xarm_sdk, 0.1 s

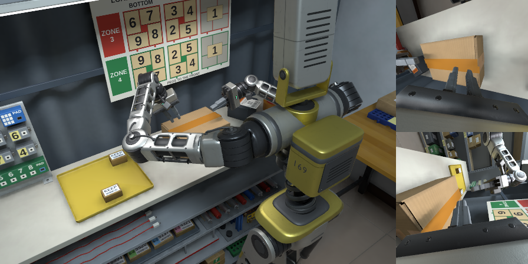R 488 -13 175, -1 97 -26, -1 26 97, 0. L 507 165 183, -2 -43 -90, 32 85 -42, 20. Base. Camera -470 646 890, 69 -42 -59, -53 -84 -3
right.set_servo_cartesian([487.6, -12.6, 175.2, 105.0, 0.4, -179.2])
right.set_gripper_position(0)
left.set_servo_cartesian([507.3, 164.8, 182.5, -155.3, 6.9, 162.3])
left.set_gripper_position(152)
base.move(0.0, 0.0, 0.0)

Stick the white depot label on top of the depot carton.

right.set_servo_cartesian([488.1, -12.5, 175.4, 105.0, 0.3, -179.3])
right.set_gripper_position(2)
left.set_servo_cartesian([500.9, 159.7, 187.9, -153.9, 19.6, 143.5])
left.set_gripper_position(98)
